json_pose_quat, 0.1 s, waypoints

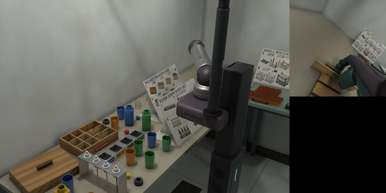R 342 -645 59, 1 -12 -99, 7 -99 12, 12, tips 15 34 124, 24 61 126, 7 60 125, -10 40 66, -22 40 59. Base. Camera -637 1313 1026, 59 -68 -43, -76 -65 0
{"arm": {"position": [0.342, -0.645, 0.059], "rotation": [0.062, 0.997, 0.038, 0.000], "gripper": 0.012, "thumb": [0.015, 0.034, 0.124], "index": [0.024, 0.061, 0.126], "middle": [0.007, 0.060, 0.125], "ring": [-0.010, 0.040, 0.066], "little": [-0.022, 0.040, 0.059]}, "base": [0.000, 0.000, 0.000]}

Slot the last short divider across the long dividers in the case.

{"arm": {"position": [0.341, -0.645, 0.058], "gripper": 0.013, "little": [-0.022, 0.040, 0.060]}}
